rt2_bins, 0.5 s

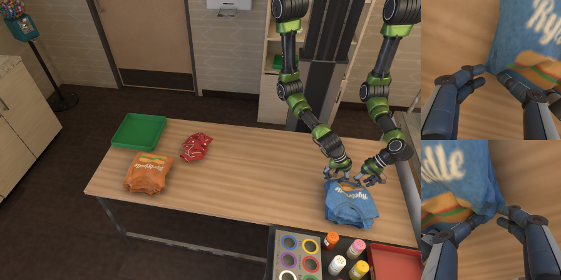R 484 82 65, 0 1 -100, -29 -96 -1, 19, tips 0 -19 145, 12 17 146, -12 16 146. L 484 211 65, 0 -1 -100, 27 -96 1, 17, tips 0 18 146, 12 -17 147, -12 -16 147. Base. Camera 1345 -262 1190, -66 -18 -73, -21 98 -6

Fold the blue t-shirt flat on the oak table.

0 127 124 128 127 128 129 196 128 126 129 128 128 128 128 129 128 127 132 128 129 129 128 206 128 130 128 128 127 128 128 126 128 128 128 128
